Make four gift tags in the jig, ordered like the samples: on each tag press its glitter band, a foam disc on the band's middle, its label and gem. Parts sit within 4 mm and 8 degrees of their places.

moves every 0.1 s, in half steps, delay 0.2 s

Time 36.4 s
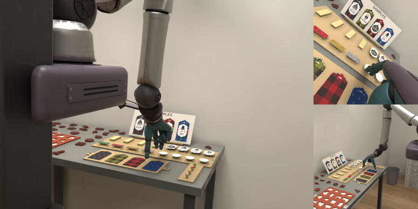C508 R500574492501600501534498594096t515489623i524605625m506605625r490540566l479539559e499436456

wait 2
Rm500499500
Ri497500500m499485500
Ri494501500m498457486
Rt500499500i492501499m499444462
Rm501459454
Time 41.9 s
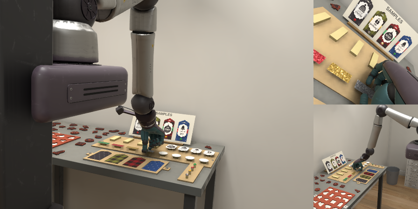C508 R496585518500600500535500594011t517529606i518566608m506543574r490540566l478539560e487448469

Rt500501499i500499499r500500499
Rt500502499i500497499m500500498r500501498l500500498
Rm500500497r500500497l500500497
Rt500503499i500497499m500500497r500500497
Rm500500497r500500497l501501498
Rt501504499m500500497l501501498
Ri501497499m500500497r500501498
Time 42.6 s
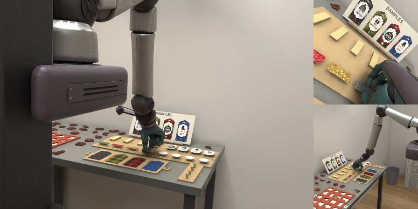C508 R496585518500600500535500594006t517532606i518561607m506543571r490540563l479539557e487448469

R501498498m500501498r500501498l500501498
R501496498
Ri500497499
R499494497i500496499m500500499
R499492497r500501499
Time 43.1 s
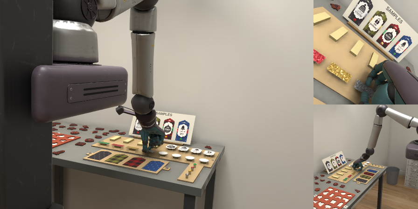C508 R496585518500600500535500594006t518532606i519561607m507544567r490541560l479541554e487448469

R499490497m500500498l500500499
R499488497t500503499r500501499
R488484493t499502499i500498499
R471480486t499501499m500500502r500499501l500500501
R441478476502502501500i500499499r500499502l501499502e462474504
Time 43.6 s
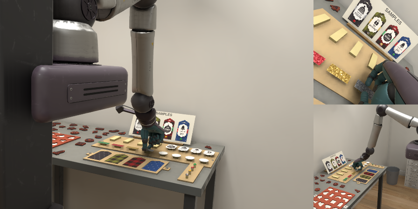C508 R496584518500600500535500594005t518533606i518561608m507544565r490542559l478541553e486447468

R414478467500504500500t500501500m500499504r500499503e440472510
R393484461l501499502e423478514
R385492458500504500500m500500503r500499502l500500502e413482517
R384500457500504500500l500500502e409494517
R384508455r500500501e409502517
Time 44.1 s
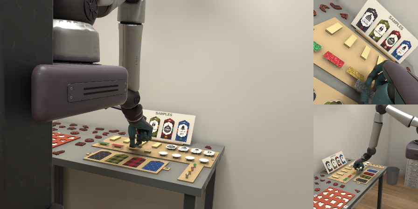C508 R482580513500600500537500593005t518532606i518561608m507543569r490541562l479540556e478442469

R386516456500504500500e409512517
R390522457e413522517
R413526465500504500500e429526514
R439524475e448526511
R467518485
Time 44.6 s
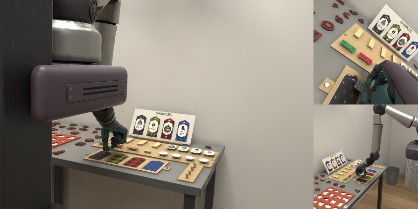C508 R459582505500600500539500592005t518532606i518561607m507544571r490541563l479540557e461443473

hold
R495502496
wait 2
R501500498499496502500
R501504498499494502500
Rt500501500i500499500
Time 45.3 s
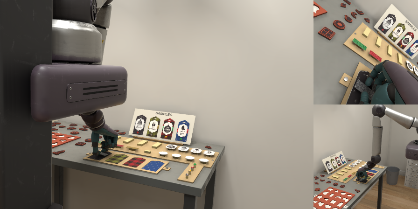C508 R453585503500600500540500592005t518532606i518561607m507544571r490541563l479540557e454446474

Rt500499500i500501500
R501500498t500496501i500503500
R501500498t500496500i500504500
hold
hold
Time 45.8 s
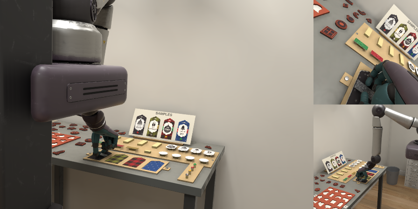C508 R453586503499600499538501593007t518531607i518562608m507544571r490541563l479540557e455447474

Rt500499500
hold
hold
R502498501502492501500
R503500503502484501500
R505502504503484503500
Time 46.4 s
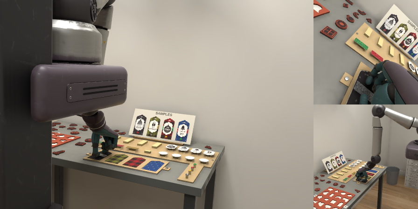C508 R453586503499600499538501593012t518528607i518565608m507544571r490541563l479540557e455447474

R504502502502490505500
R503502499501496507500
R501500498503498503500
R502498496509500499500
R502496496517500496500
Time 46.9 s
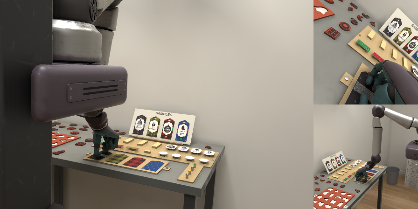C508 R453587504497600501530500595012t518528607i518565608m507544571r490541563l479540557e460448474

R500496496524502495500
R500496496526502493500
hold
R500498496512500496500
hold
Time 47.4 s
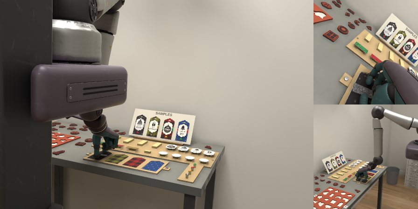C508 R454586504499599511531490595012t518528607i518565608m507544571r490541563l479540557e460451475

hold
hold
hold
hold
R503498499500504500500
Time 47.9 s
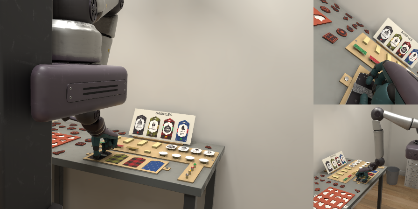C508 R453586504501599516531484594011t518529606i518565608m507544571r490541563l479540557e459453476

R503498497500508500500
R503498497500516500500
R502498496500524500500
R502498496500530500500
R502498496500530500500
R503498497500522500500
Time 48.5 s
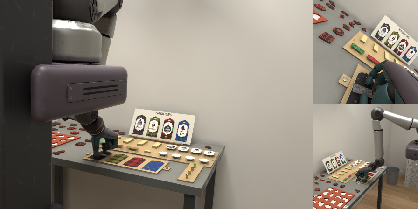C508 R454586504502599516537485592012t518528607i518565608m507544571r490541563l479540557e458453476

hold
hold
hold
hold
hold
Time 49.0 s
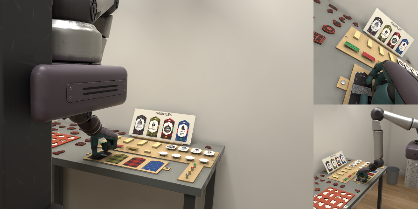C508 R454586504504599515549485586012t518528607i518565608m507544571r490541563l479540557e456453476

hold
hold
R500498496
R499498493
R495498496491504501500
R492500499481508503500
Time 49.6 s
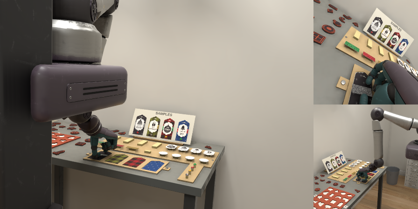C508 R454586504504599515549485586012t518528607i518565608m507544571r490541563l479540557e456453476

R492500503476510505500
R495500502477512510500
R500498500484508508500
hold
hold
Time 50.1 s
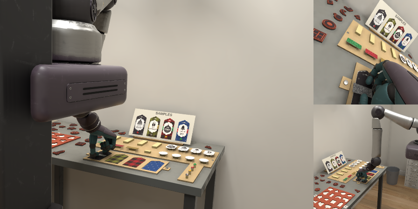C508 R453586503502600503554496584012t518528607i518565608m507544571r490541563l479540557e455450475

hold
hold
R501500498
hold
hold
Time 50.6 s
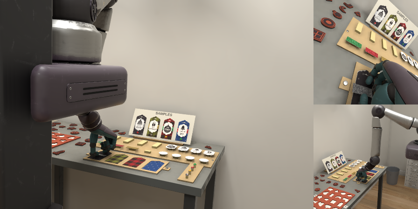C508 R453586503500600501555500583012t518528607i518565608m507544571r490541563l479540557e456448475

hold
R501498498
hold
hold
R503498497503500497500
R506498496506500496500
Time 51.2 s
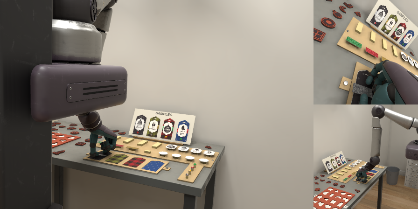C508 R453586503500600501555500583012t518528607i518565608m507544571r490541563l479540557e455448475

R509498495509500495500
R509498493509500495500
R509498493509500495500
R509498495509500495500
R506498496
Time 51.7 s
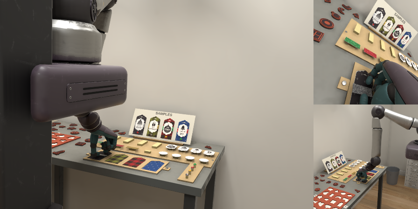C508 R454586503502600504555495583012t518528607i518565608m507544571r490541563l479540557e455449475

hold
hold
hold
hold
hold
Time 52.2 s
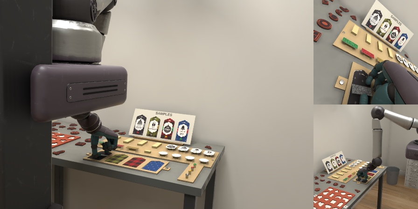C508 R455586503505600508555491583012t518528607i518565608m507544571r490541563l479540557e454451475

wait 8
R499498497503500499500
R498498499503500497500
R496500500506500496500
R496500500506500496500
hold
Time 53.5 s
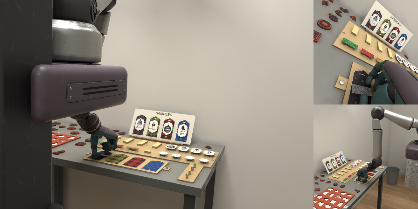C508 R455586503505599509555490583012t518528607i518565608m507544571r490541563l479540557e454451475

hold
hold
hold
hold
hold
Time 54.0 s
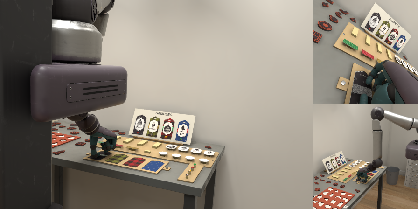C508 R454586503507599511555487583012t518528607i518565608m507544571r490541563l479540557e453452476

R501498498
hold
hold
R500498496t500501500i500499500m500500503r500499503l500499502
R498498495t500505498i500496498m500500502r500500502
R497500492t500505500i500496500m500500503r500500502
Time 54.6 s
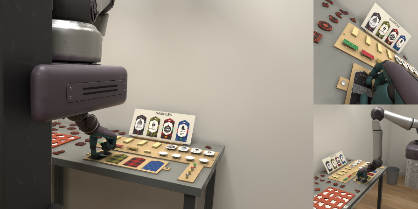C508 R454586503507599511555487583012t518528607i518565608m507544571r490541563l479540557e453452476

R497500492t501506498i501494498m499500500
Rt500501501i500498501m500500501
R500500496497500503500t500504498i501495498m500500499
R501500498491500507500t499499501i499501501m500500501
R503500499485500511500t500503498i500496498m500500499r500500499l500501499
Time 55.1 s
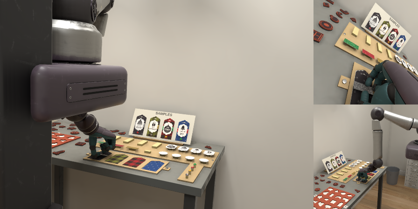C508 R454586503507599511555487583003t518534605i518560606m506544573r490540565l479539559e452452476

R504500502482500512500t500498501i500503501m500500501r500500501l500500501
R502502501485500511500i500502501
hold
Rt500496501i499503501
R500500496497500501500i499504501
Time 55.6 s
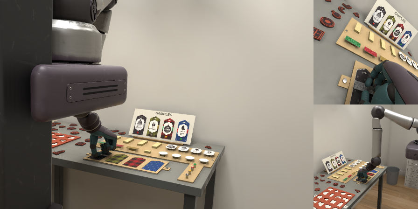C508 R453587502501600502555498583003t518534605i519560607m506544574r491540566l478539560e455449475

R499500493t500495501i499507501
R499500493t500497500i499507501
R497500492
R499500493i499504502
Ri499503502
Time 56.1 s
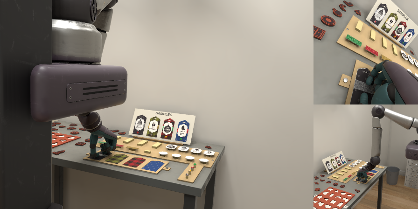C508 R453587502500600500555500583010t518529607i518565607m506544574r490540566l478539560e456449475

R502496496499500502500
R502492496497500503500
Ri499501501
R501494498
Ri500498500
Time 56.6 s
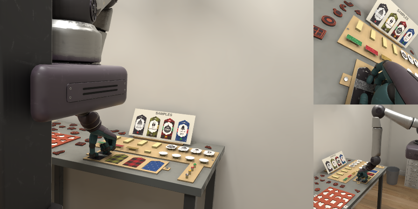C508 R453586501499600499555501583012t518529606i517568608m506544574r490540566l478539560e456448475

Ri501497499
hold
hold
R501498498497500501500
R499496497
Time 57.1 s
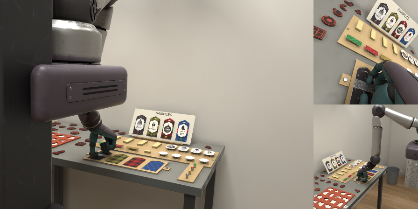C508 R453586501498600498555502583012t518528606i518566608m506544574r490540566l478539560e456447474

R494496493492500503500
R487496490491500505500
R487502490491500505500
R492508493
R497512497
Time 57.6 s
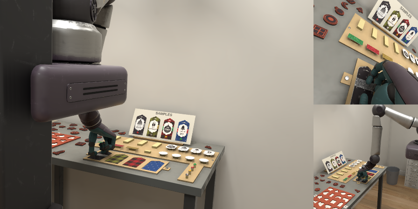C508 R451586500497600494555506583012t518528606i518566608m506544574r490540566l478539560e456446474

R500514496
R500512496
Ri499501502
hold
Ri499502503
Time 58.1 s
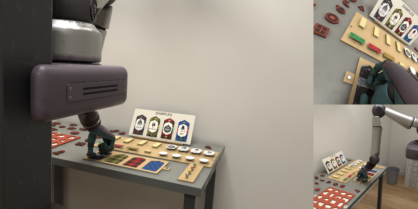C508 R451587500496600494556508583011t518528606i518564606m506544574r490540566l478539560e455447474

Ri499503504
hold
R499502493
R499492493i499504505
R507478499497496501500
R520466510500492500500i499504504
R542458530503488499500
R565462548505486498500i500499498
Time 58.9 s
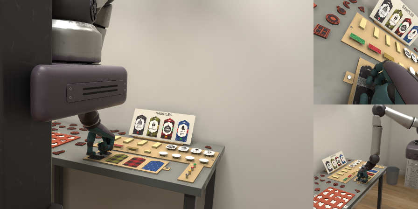C508 R451585500496600493555508583012t518529606i517567610m506544574r490540566l478539560e455446474

R584472564505484498500i501497497
R594484573506482496500
R598494577508482497500
R598504577508482497500
R591510567508482497500e581532496
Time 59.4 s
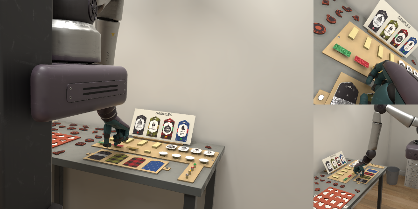C508 R464580511498600496546505589012t518528606i518566608m506544574r490540566l478539560e463441471

R575514554505484498500e573530495
R552510536505488498500
R529506518
R512502507
hold
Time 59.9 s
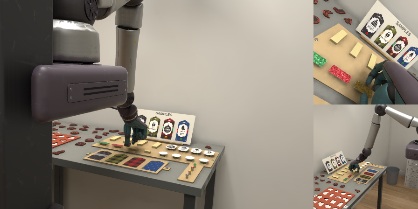C508 R479582523500600499536501593011t518528606i518566608m506544574r490540566l478539560e477445471

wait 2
R501508498
R501516498
R501518498
R502516496
R501510498
